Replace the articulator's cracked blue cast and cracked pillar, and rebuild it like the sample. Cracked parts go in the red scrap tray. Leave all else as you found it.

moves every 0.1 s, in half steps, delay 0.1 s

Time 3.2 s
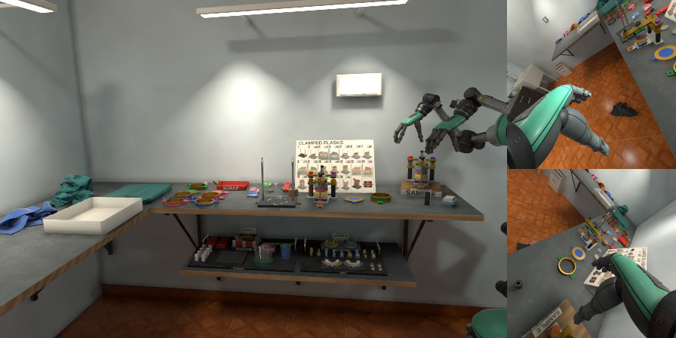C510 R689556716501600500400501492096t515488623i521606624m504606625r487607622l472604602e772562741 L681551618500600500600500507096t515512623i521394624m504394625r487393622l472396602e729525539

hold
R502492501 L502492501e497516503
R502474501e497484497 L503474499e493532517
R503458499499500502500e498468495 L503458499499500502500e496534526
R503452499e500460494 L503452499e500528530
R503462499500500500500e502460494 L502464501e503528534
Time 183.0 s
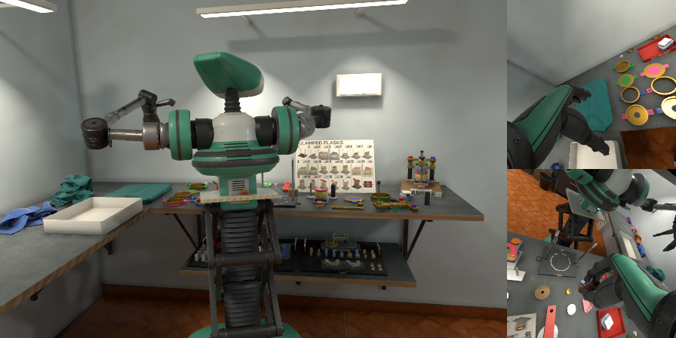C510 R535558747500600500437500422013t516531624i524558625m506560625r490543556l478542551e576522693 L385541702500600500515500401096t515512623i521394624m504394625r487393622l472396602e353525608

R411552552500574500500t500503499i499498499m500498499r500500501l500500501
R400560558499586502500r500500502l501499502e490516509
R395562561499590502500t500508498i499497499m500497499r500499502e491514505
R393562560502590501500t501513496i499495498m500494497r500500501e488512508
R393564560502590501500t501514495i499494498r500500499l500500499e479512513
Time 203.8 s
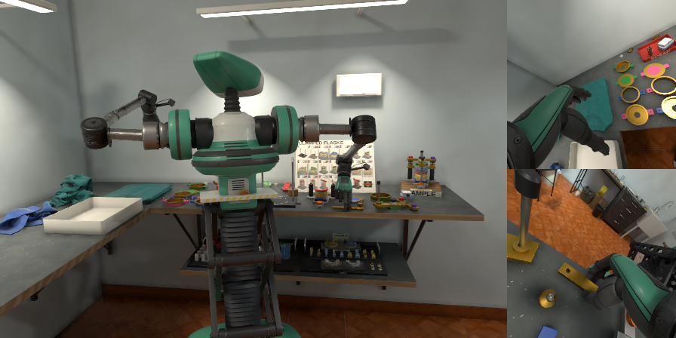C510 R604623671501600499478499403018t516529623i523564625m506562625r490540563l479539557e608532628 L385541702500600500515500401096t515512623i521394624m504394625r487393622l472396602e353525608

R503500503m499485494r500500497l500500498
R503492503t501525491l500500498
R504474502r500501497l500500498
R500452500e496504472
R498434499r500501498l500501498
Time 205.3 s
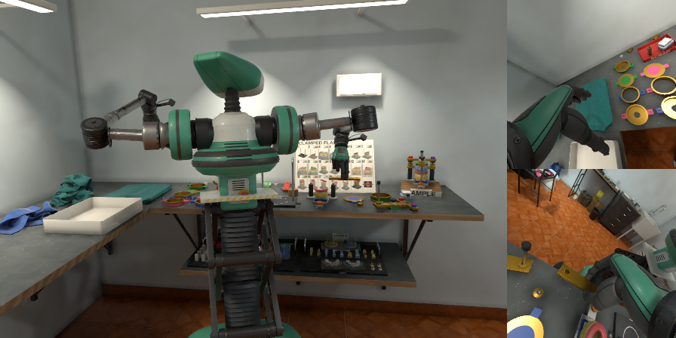C510 R600589679500600500477500403018t515529624i524563625m507562625r490542556l478542551e607521626 L385541702500600500515500401096t515512623i521394624m504394625r487393622l472396602e353525608

R444522622500502500500
R445520618500502500500
R450520607
R461518585503502499500i498491497r500501500
R474514558503502499500
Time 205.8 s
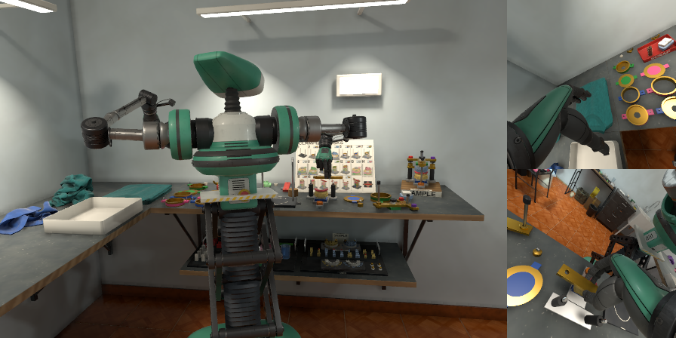C510 R587594708501600498476498403018t515529624i524562625m507562625r490542556l478542551e605533655 L385541703500600500515500401096t515512623i521394624m504394625r487393622l472396602e353525608

R487508531
hold
R501498503
hold
hold
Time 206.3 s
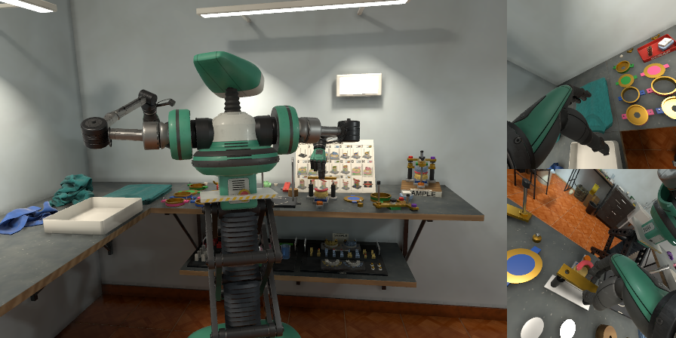C510 R583597716501600499475499403018t515529624i523563625m507562625r490543556l478542551e602536663 L385541702500600500515500401096t515512623i521394624m504394625r487393622l472396602e353525608

R500500500
R499502497500498500500
R496506494500496500500i499491497m498484492
R497506497
R498506499
R500508500
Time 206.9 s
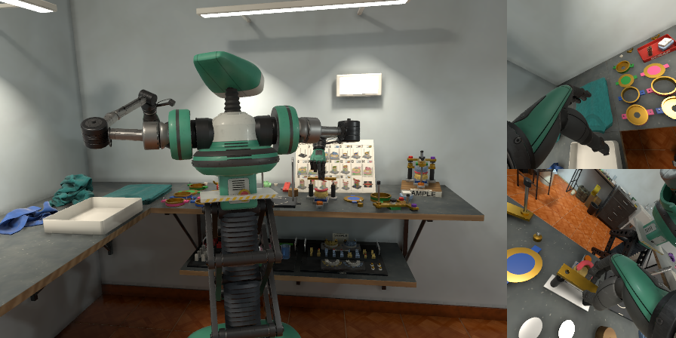C510 R582598715501600499477499403018t515529624i524563625m507562625r490543556l478542551e602536663 L385541702500600500515500401096t515512623i521394624m504394625r487393622l472396602e353525608

R500512500
R500512500
R500512500
R500510500
R500510500
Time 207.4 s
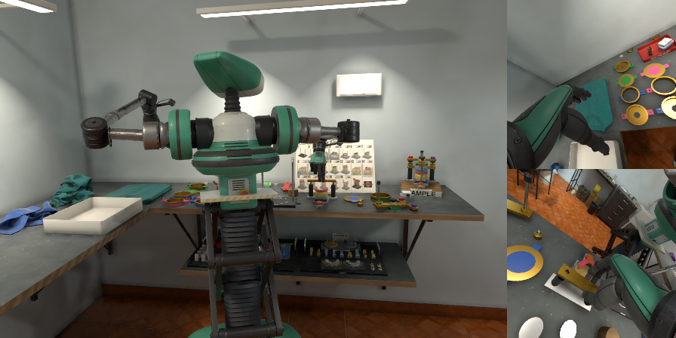C510 R582600715501600499476499403018t515529624i524563625m507562625r490543556l478542551e601537663 L385541703500600500515500401096t515512623i521394624m504394625r487393622l472396602e353525608

R498510499
R498512499
R500512500
R501510498
R500496500
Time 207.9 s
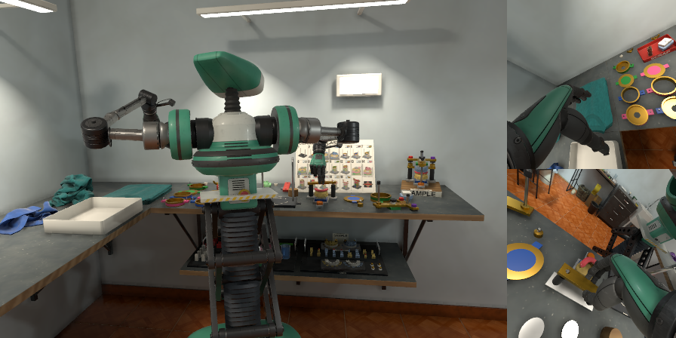C510 R582603715501600499476499403018t515529624i524563625m507562625r490543556l478542551e601538664 L385541702500600500515500401096t515512623i521394624m504394625r487393622l472396602e353525608

hold
R500494500t501526491i499492498
hold
hold
hold
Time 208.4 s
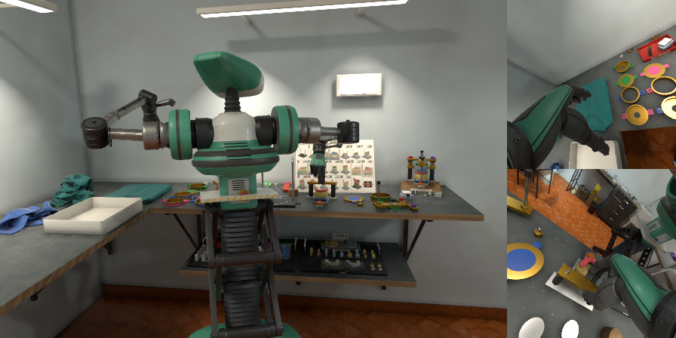C510 R582603715501600499477499403018t515529624i524563626m507562625r490543556l478542551e601538663 L385541702500600500515500401096t515512623i521394624m504394625r487393622l472396602e353525608

hold
hold
R501496498502502501500
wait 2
R500500500
hold
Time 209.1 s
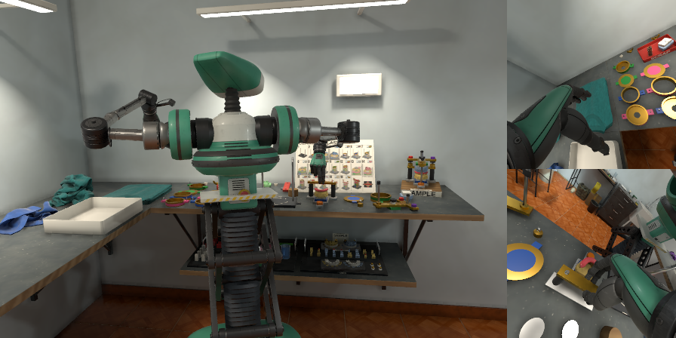C510 R583603715501600500476500403018t514529624i524563626m507562625r490543556l478542551e601537663 L385541702500600500515500401096t515512623i521394624m504394625r487393622l472396602e353525608

R500502500
R501504498
R501504498
R500504500
hold
R500502500
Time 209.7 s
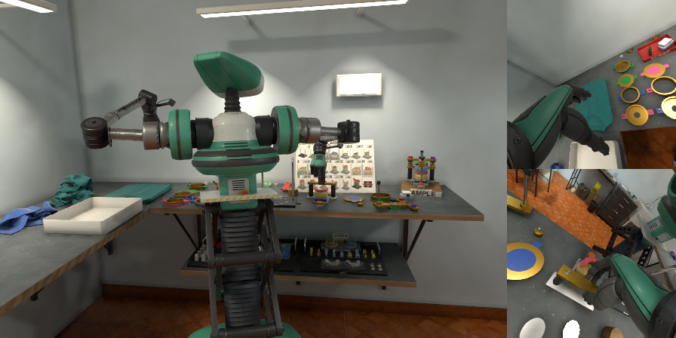C510 R583604715501600500476500403018t514529624i524562626m507562625r490543556l478542551e601538663 L385541703500600500515500401096t515512623i521394624m504394625r487393622l472396602e353525608

R500502500
R500504500
Rt501526490i499493498m498483491
R500500500
hold
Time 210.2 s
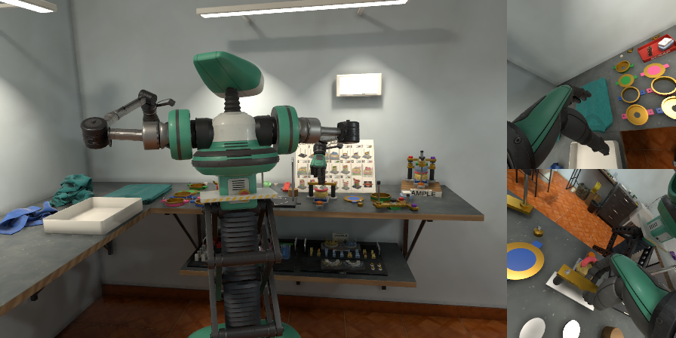C510 R583604715501600500476500403018t514529624i524562626m506562625r490543556l478542551e601538663 L385541702500600500515500401096t515512623i521394624m504394625r487393622l472396602e353525608

hold
Rm501484492
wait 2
R500498500t502521493i499494498m499487493
Rt500508498i500498499m499495498
Rt500499500i500501500m499500500
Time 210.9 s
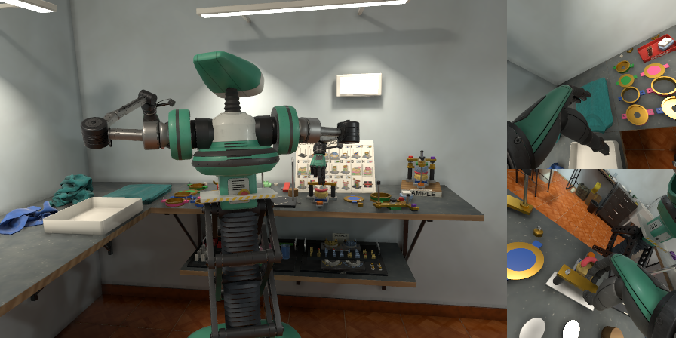C510 R583604715501600500476500403018t514529624i524563626m506562625r490543556l478542551e601538663 L385541702500600500515500401096t515512623i521394624m504394625r487393622l472396602e353525608

Ri500501500m500501500
Rt500498500i500502500m500501500
R500496500t500498500i500502500m500502500
R500490500t500496500i500506500m500506500r500500501l500500501
R497480501t501491500i500511500m500511500r500498503l500499504
R487468505500502500500t501486500i500515500m500515500r500497504l500499503
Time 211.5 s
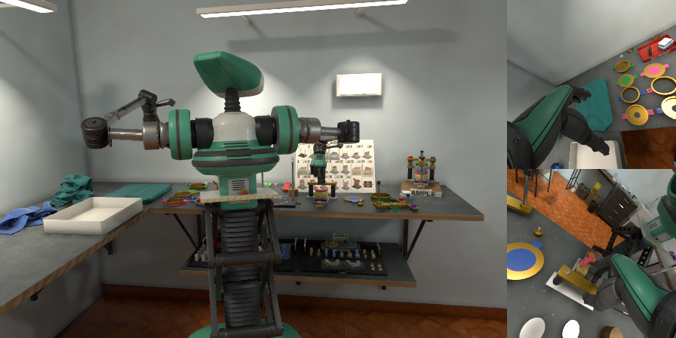C510 R583603715501600500476500403026t514525624i524566626m506566625r490543556l478542551e601538663 L385541702500600500515500401096t515512623i521394624m504394625r487393622l472396602e353525608

R471460512500506500500t501483500i499517500m500517500r500499505l501498505
R444464525499514502500t500482500i499517500m500518500r500499503l500500503
R419476538499520502500t500484500i500516500m500517500r500500502l500500503
R398496549500526500500t500490500r500500502l500500502
R387514553500528500500r500500502
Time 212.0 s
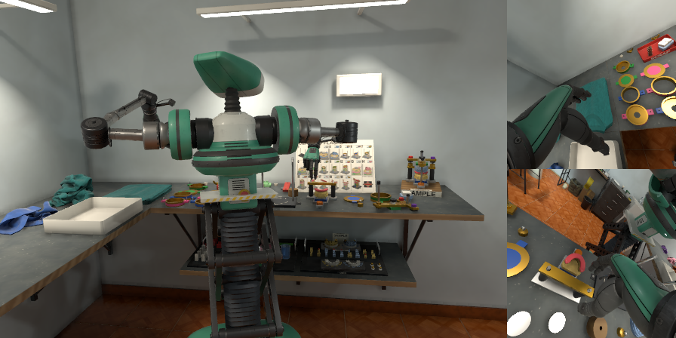C510 R572595720500600499468499405074t515502624i524591626m506591625r490540562l478540557e599538667 L385541702500600500515500401096t515512623i521394624m504394625r487393622l472396602e353525608

R383530553499528502500r500500502l501500501
R385538554501528503500r500500502l501500501e450530559
R385544554502528501500r500500502e446526558
R385546552502528501500r500500502
R393546549502526501500l500499501
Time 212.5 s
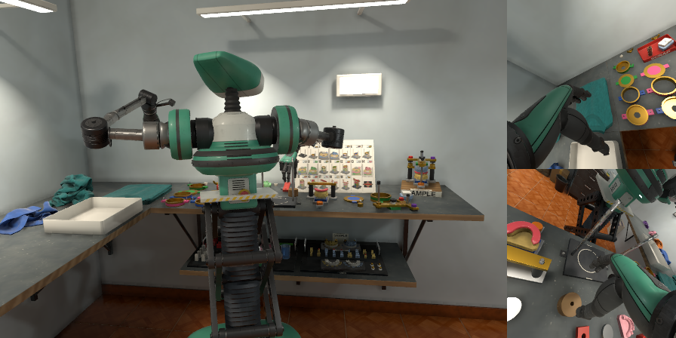C510 R543602733500600499446499416084t515497624i524596626m506597625r490540565l479540559e587546683 L385541703500600500515500401096t515512623i521394624m504394625r487393622l472396602e353525608

R406542544502524501500
R432532533502518501500
R457522521502510501500
R481512509502506501500
hold
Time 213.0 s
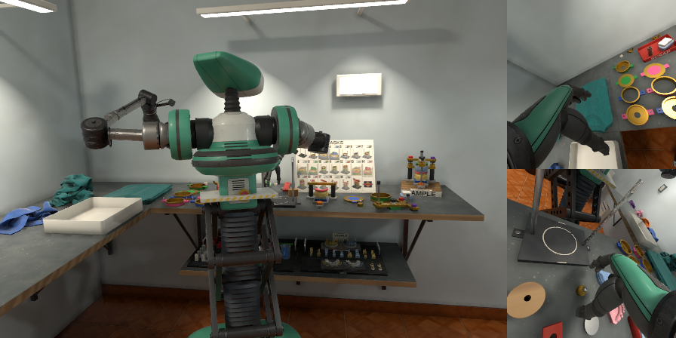C510 R522611742500600499432499427084t515497624i524596626m506597625r490540566l478539560e574552692 L385541703500600500515500401096t515512623i521394624m504394625r487393622l472396602e353525608

R500500500
hold
hold
Re503486503
Re503472508
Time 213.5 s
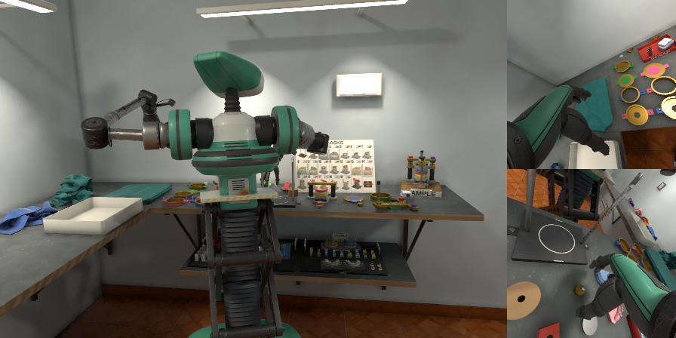C510 R521612743500600500431500428084t515497624i524596626m506597625r490540566l478539560e573552692 L385541702500600500515500401096t515512623i521394624m504394625r487393622l472396602e353525608

Re504460510
R500500500e503458510
Re500460511
Re498460510
Re495460511
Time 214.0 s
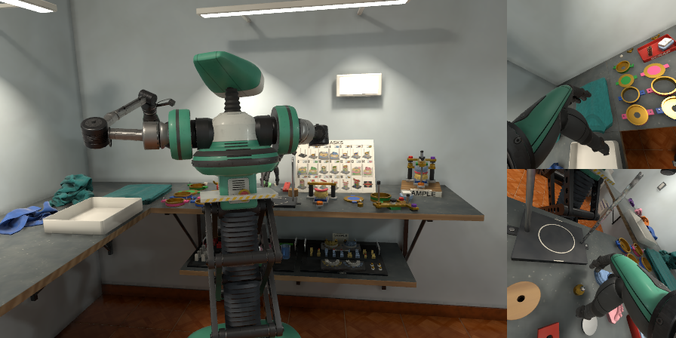C510 R521612743500600500431500428084t515497624i524596626m506597625r490540566l478539560e574543694 L385541702500600500515500401096t515512623i521394624m504394625r487393622l472396602e353525608

Re493458512
R499500497e491460511
Re489462511
Re485458511
Re482462512
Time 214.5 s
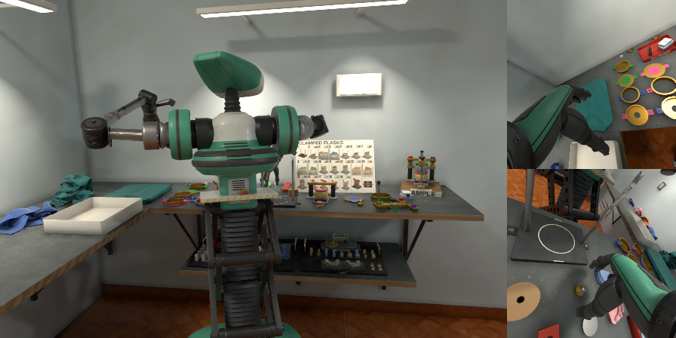C510 R521612743500600500431500428084t515497624i524596626m506597625r490540566l478539560e572533697 L385541703500600500515500401096t515512623i521394624m504394625r487393622l472396602e353525608

hold
hold
hold
hold
R501512503t500504500i500498500m501497500
R503526503t500510500i500492500m501491500e496528505
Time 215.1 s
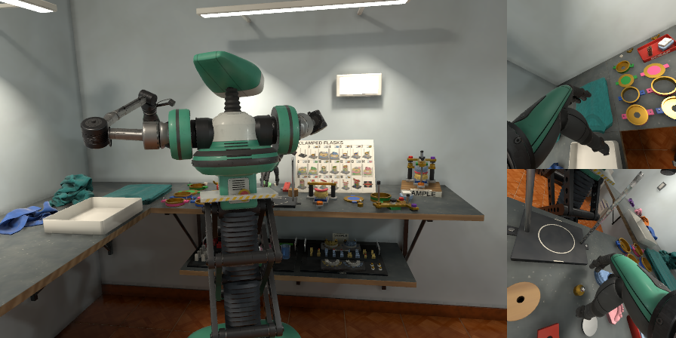C510 R521612743500600500431500428084t515497624i524596626m506597625r490540566l478539560e570528698 L385541703500600500515500401096t515512623i521394624m504394625r487393622l472396602e353525607

R503542503t500513500i500490500m500488500e494538504
R503546503t500512500i500490500m500488500e491540505
R499538502t500512500i500490500m500488500e492532503
R499526502t500511500i500489500m500488500e492520503
R500512500t500510500i500489500m500488500
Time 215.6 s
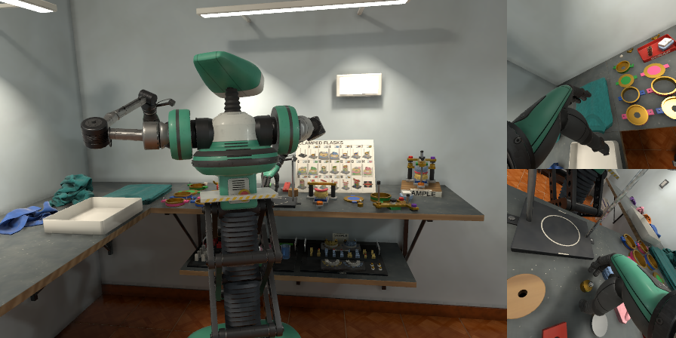C510 R522621744500600500431500428055t515512624i524584626m506582625r490540566l478539560e568536698 L385541703500600500515500401096t515512623i521394624m504394625r487393622l472396602e353525608

Rt500509500i500488500m500488500
Rt500509500i500487500m500488500
Rt500509500i500493500m500495500
R500500500t500508500i500493500m500495500
Rt501503499i499495499m500496499r500500499
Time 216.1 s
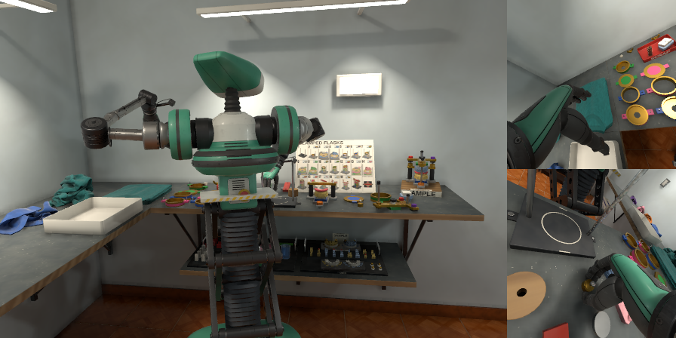C510 R522623744500600500431500428023t515527624i524566626m506564626r490540566l478539560e568537699 L385541702500600500515500401096t515512623i521394624m504394625r487393622l472396602e353525608

Rt501509497i499492498m500492497r500500497l501500498
Rt502516495i498490497m499490496
Rt502517494r500500497l501501497
Rt502519494i498490497m499491497r500500497
Rt501519494l501501498
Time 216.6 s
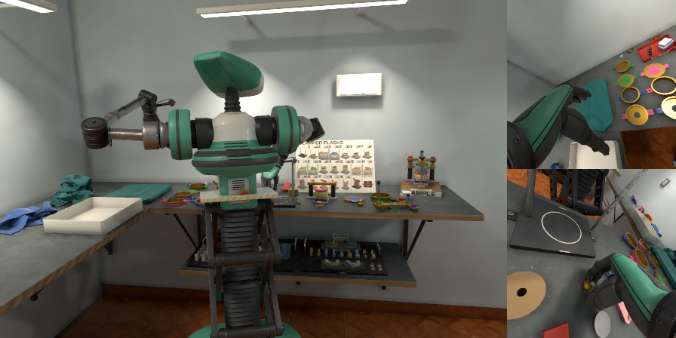C510 R522623744500600500431500428017t515529624i524562625m506561625r490540563l479539557e568537699 L385541703500600500515500401096t515512623i521394624m504394625r487393622l472396602e353525608

R501494498i498489496r500500497l500500498
R503486499500498500500t501519494m500491496l500500498
R510470496500494500500r500501497l500500498
R524452488500488500500r500501497l500501498
R547438476500480500500
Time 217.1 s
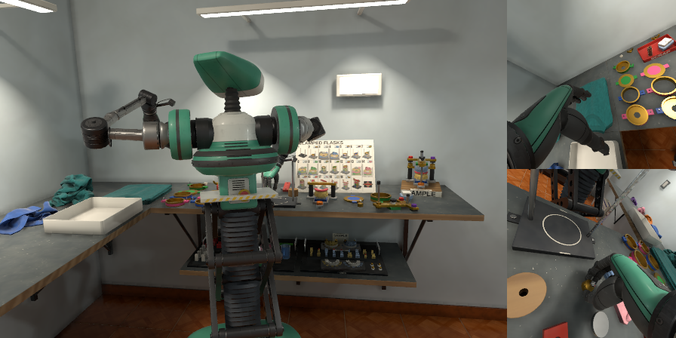C510 R523620743500600500432500426016t515530624i524562625m505561625r490540560l479540554e569536698 L385541703500600500515500401096t515512623i521394624m504394625r487393622l472396602e353525608

R571432464500468500500r500501498l500501498
R589434452500460500500e555462462
R602440447498454499500e556464454
R608446443498450499500r500501499l500501499e556472447
R610450443498448499500e554478442
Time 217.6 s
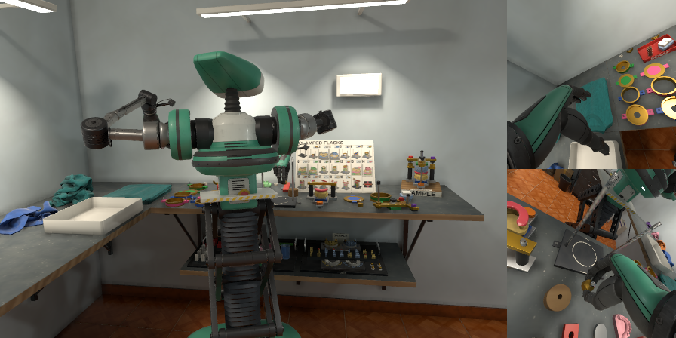C510 R540605734500600501455500411016t515530624i524562625m505561625r490542557l478541552e582527690 L385541702500600500515500401096t515512623i521394624m504394625r487393622l472396602e353525608

R607458445498450499500
R599466448499454497500
R583478456499462497500
R558486470498474499500
R535494484498484499500
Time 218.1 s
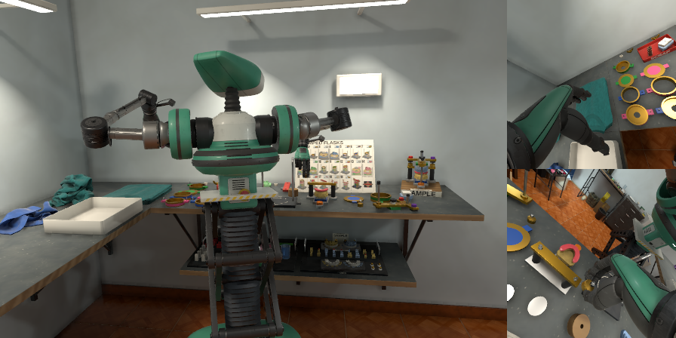C510 R566595722499600501494501400016t515530624i524562625m505561625r490542556l478542551e595524675 L385541702500600500515500401096t515512623i521394624m504394625r487393622l472396602e353524607

R514498493
hold
hold
R500500500
R501502498
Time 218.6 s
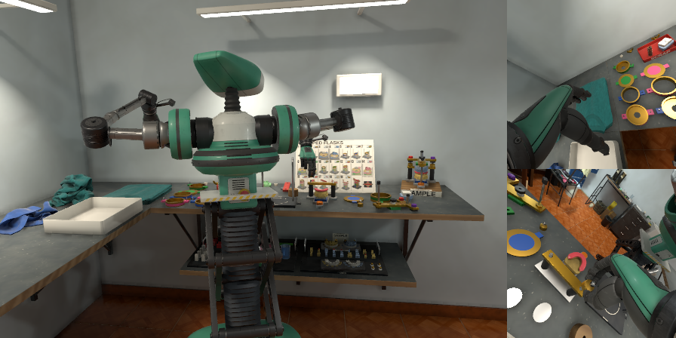C510 R570594720500600500501500400016t515530624i524562625m505561625r490542556l478542551e597525672 L385541703500600500515500401096t515512623i521394624m504394625r487393622l472396602e353524607

R498508499
R494514498
R494516498
R498514499t500520494r499501500
R500512500
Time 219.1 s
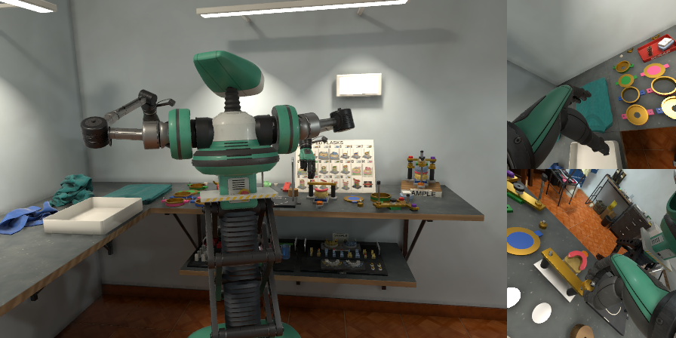C510 R569597719500600500501500400016t515530624i524562625m505561625r490542556l478542551e597525673 L385541703500600500515500401096t515512623i521394624m504394625r487393622l472396602e353524607

R500512500
R500512500
R500512500
hold
R502510501500504500500t504519494
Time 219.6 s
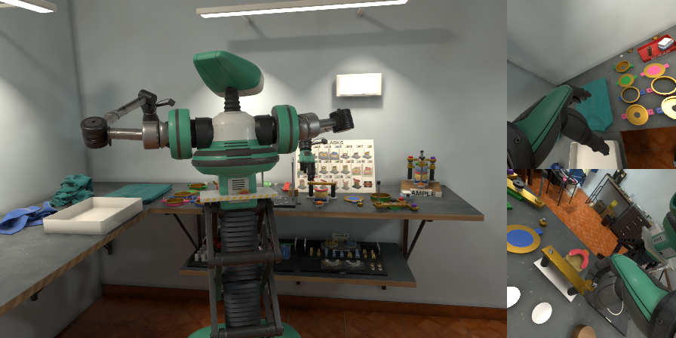C510 R569599719500600500501500400016t512530624i523561625m505561625r490543556l478542551e596526673 L385541702500600500515500401096t515512623i521394624m504394625r487393622l472396602e353524607

R503508503500522500500
R502506505500546500500
R504506506500574500500
R507506505500596500500e522506463
R503502503499608502500
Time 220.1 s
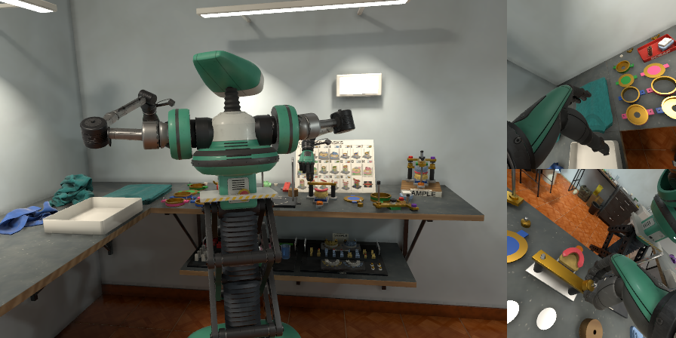C510 R569600720501600500473500404016t514530624i524562625m505561625r490543556l478542551e597527671 L385541702500600500515500401096t515512623i521394624m504394625r487393622l472396602e353524607

R501498503502612501500
R502500501500612500500
R502500501500612500500
R502498501500612500500
R500498500502612501500e515534389
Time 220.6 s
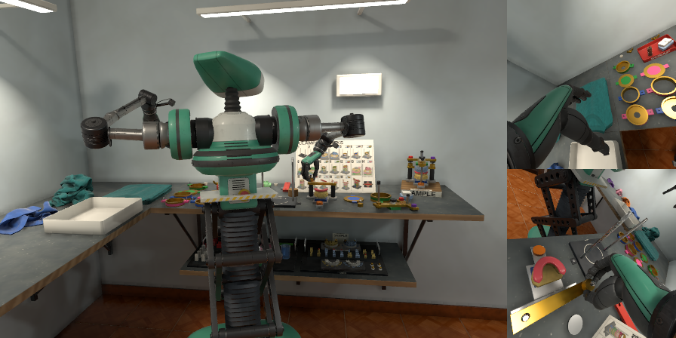C510 R570600720501600499405500467016t514531624i524563625m505561625r490543556l478542551e605531654 L385541702500600500515500401096t515512623i521394624m504394625r487393622l472396602e353525607

R501500498502610501500
R499500497500610500500
R499500497500608500500e492520408
R498500499500606500500
R498500499500600500500
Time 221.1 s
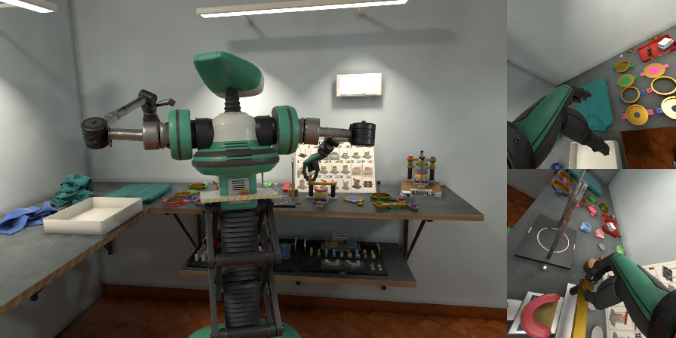C510 R570600720501600500419501559016t514531624i524563625m505561625r490543556l478542551e607537628 L385541702500600500515500401096t515512623i521394624m504394625r487393622l472396602e353525608

R498500499500594500500e494494461
R497500501499586502500e494510478 Le497508503
R498500504499578502500
R498498504500560500500
R498500504501532498500
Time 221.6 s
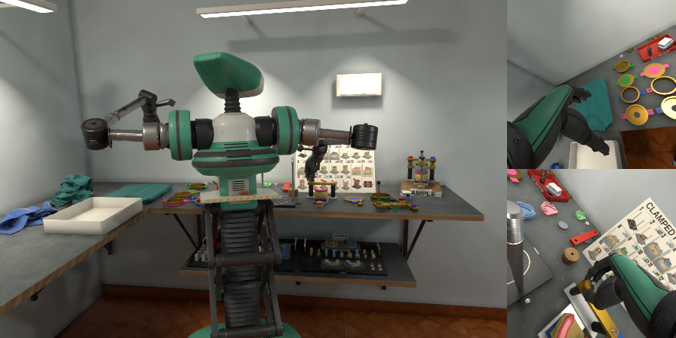C510 R570600720500600500485500599016t513530624i524562625m505561625r490543556l478542551e606538618 L385541702500600500515500401096t515512623i521394624m504394625r487393622l472396602e353526608

Rt504519493
hold
hold
R500500500500500500500t505520494
hold
hold
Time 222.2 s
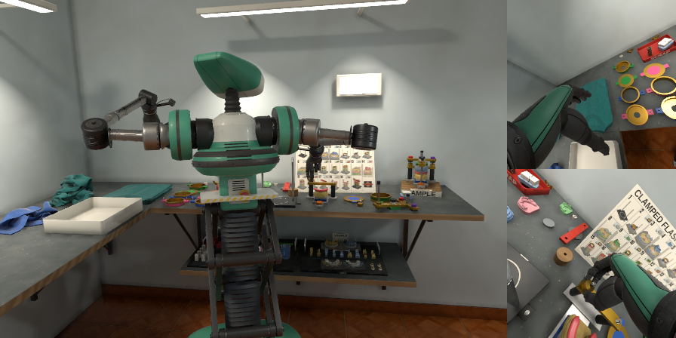C510 R569600720500600501499499600016t513530623i524561625m505560625r490543556l478542551e606538619 L385541702500600500515500401096t515512623i521394624m504394625r487393622l472396602e353526608

hold
R499500502498498499500t503513496i499493498m501494498
R499500502498492499500t501503499i500498499m500499499
R498498499498470499500t500499500i500501500m500501500
R500496496497442501500t500499500i500502500m499502500
R500492494497422501500t500499500i499502500m500502500
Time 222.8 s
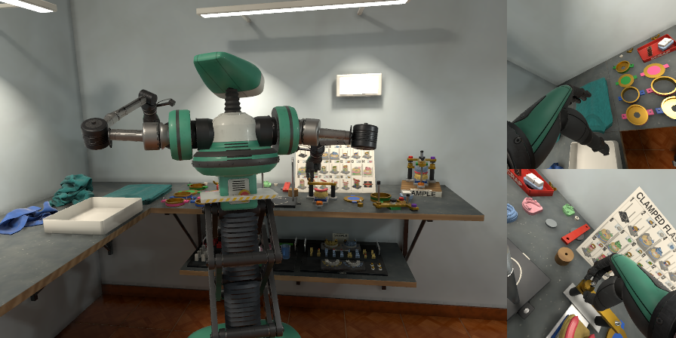C510 R570600720500600500491500600018t513528624i524562625m505561625r490543556l478542551e606538619 L385541702500600500515500401096t515512623i521394624m504394625r487393622l472396602e353526608

R502490496500416500500t500498500i500502500m500502500
R502490496500410500500t500494500i500506500m501507499r500499502l500499501
R501490498500400500500t501495501i500507500m501508500r500500504l501498504
R502488501500390500500m501507500r500499505l500499503
R500492504500384500500t502499500i500502500m501502500r501497505l501498505
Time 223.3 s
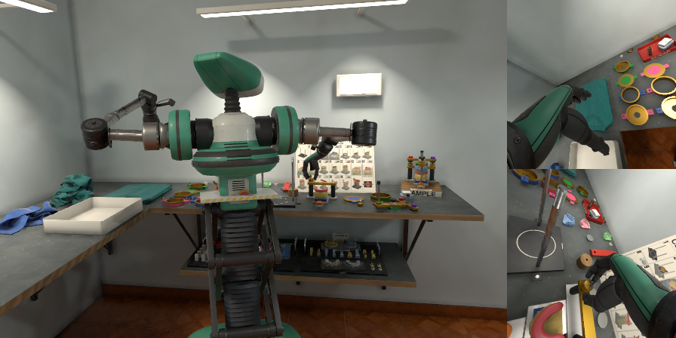C510 R570598719501600499426501568030t513524624i524569625m505569625r490542558l478541552e607535625 L385541702500600500515500401096t515512623i521394624m504394625r487393622l472396602e353526608

R500494504499378502500t501500500r500497504l500500503
R498498504499376502500r500498503l500500503
R497500503500376500500r500500502l500500502
R497502503501376498500r500500502
R497502503499376497500e467482606
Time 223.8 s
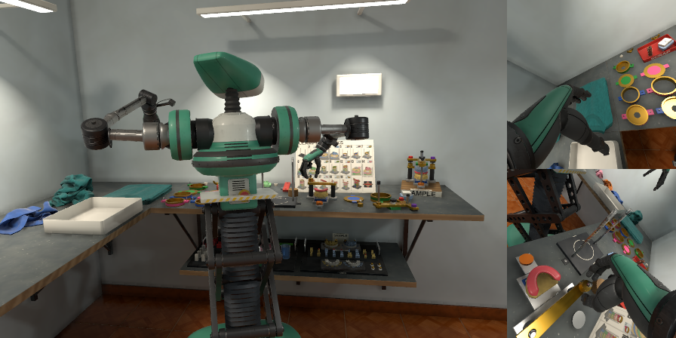C510 R570597720500600501404500471034t515522624i524571625m506572625r490540564l478540558e606532651 L385541703500600500515500401096t515512623i521394624m504394625r487393622l472396602e353526608

R497504501499376497500r500500502l501500501
R498506499499378497500e466480572
R497514497499390497500
R499516497499410497500l500499501
R500514496499446497500
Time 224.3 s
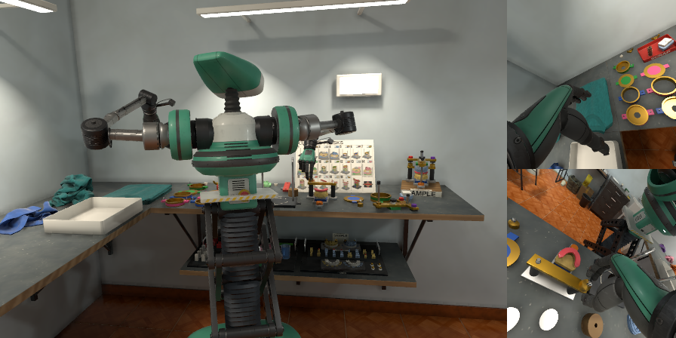C510 R569598720499600500477500403034t515522624i524571625m506572625r490540566l479540559e598528671 L385541703500600500515500401096t515512623i521394624m504394625r487393622l472396602e353525608

R501506498499478497500
hold
hold
hold
R503498499t500505500i500495500m500495500
R503498499502500501500m500490500
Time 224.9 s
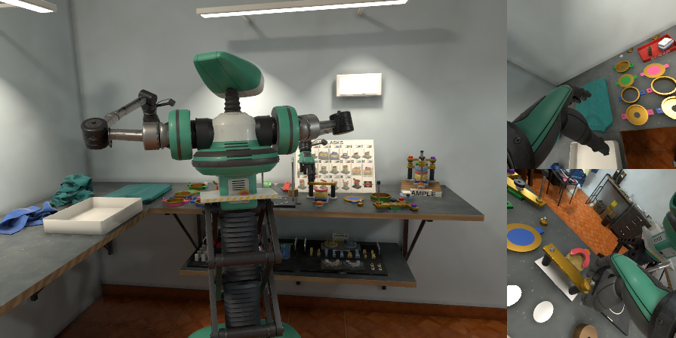C510 R569600720500600499501499400034t515522624i524571625m506572625r490540566l478539560e596528674 L385541702500600500515500401096t515512623i521394624m504394625r487393622l472396602e353525608

Rt500505500i500495500m500496500
Rt500505500i500495500m500495500
Rt500504500i500495500m500497500
R500500500500504500500t500501500i499499500m500499500
R501500503500522500500t501508497i499496498m500497498r500501498l501500498
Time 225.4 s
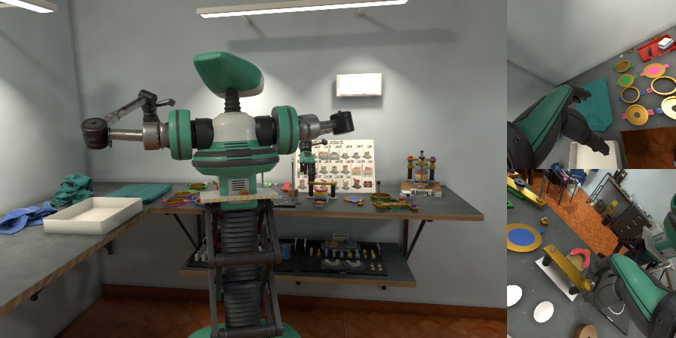C510 R569600720500600500501500400020t515529625i524565626m506563625r490540566l478539560e596528673 L385541702500600500515500401096t515512623i521394624m504394625r487393622l472396602e353525608

R501500503500546500500t502517494i498492497m499494497r500500497
R503500503500574500500t502520493i499490497m499491496l501500497
R504500502500596500500t503518494r500500497l501500497
R504498502500608500500i498488497m500491497r500500497
R504498500500612500500r500500497l501500497
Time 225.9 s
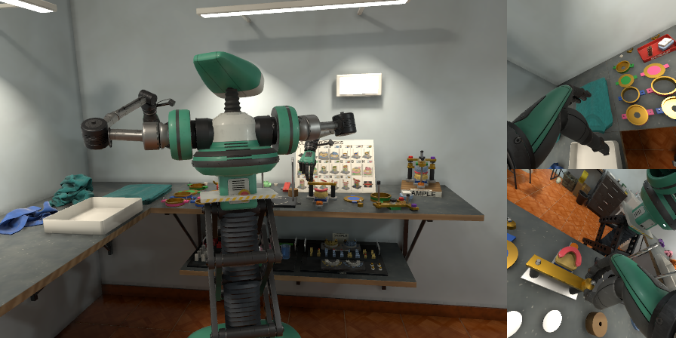C510 R570600720500600500455500410016t514532623i524565625m506563624r490540563l479539557e599530669 L385541703500600500515500401096t515512623i521394624m504394625r487393622l472396602e353525608

R505498498501612503500r500500497
R503500497502612501500l500500498
R503500497500612500500r500501497l500501498e522516394
R502500496500612500500
R502500494502610501500e509526389 Le499502502
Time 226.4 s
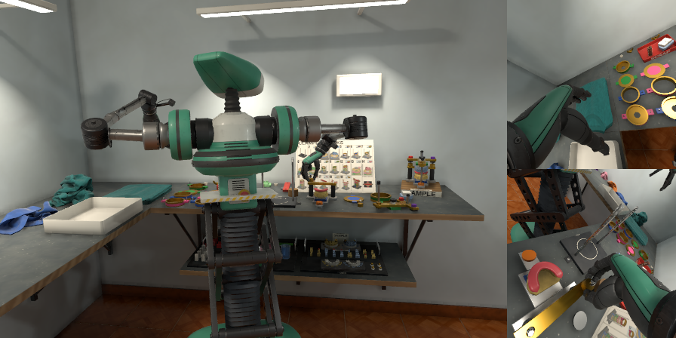C510 R570600720501600500401501486016t514532623i524564626m506562625r490540559l479539553e606532648 L385541702500600500515500401096t515512623i521394624m504394625r487393622l472396602e353526608

R502500494502610501500r499501498l500501499
R500500494502608501500
R500500494500604500500e493498423
R498500495500596500500r500502499l500501499
R497502497500590500500e494492456
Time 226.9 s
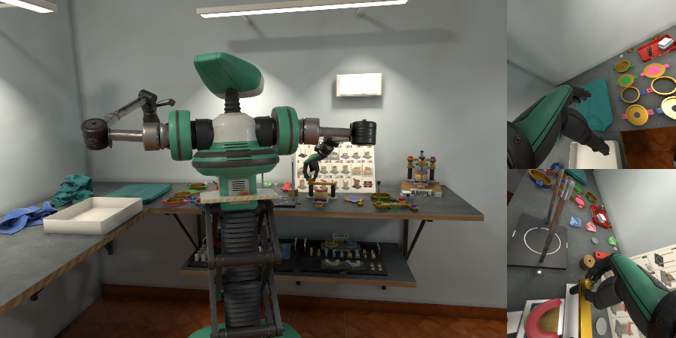C510 R570600720500600499431501572016t514532623i524564626m506562625r490541557l479541552e607535625 L385541702500600500515500401096t515512623i521394624m504394625r487393622l472396602e353526608

R497500497501584498500e495506476
R496500498501578498500
R497500501503564499500
R497500501503538499500
hold
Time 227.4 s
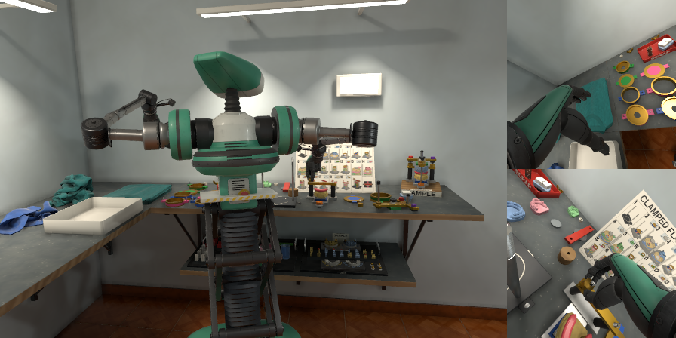C510 R570600719500600500493500600016t514532623i524564626m506562625r490543556l478542551e606535619 L385541703500600500515500401096t515512623i521394624m504394625r487393622l472396602e353525608

hold
Rt504516495i499490496m500493497
Rt504515495m500494497
R497498501500498500500t502507498i499496499m500497499
R498498499500496500500t499500500i499500500m500501500
R499498497498476499500t500499500i499502500e498502495
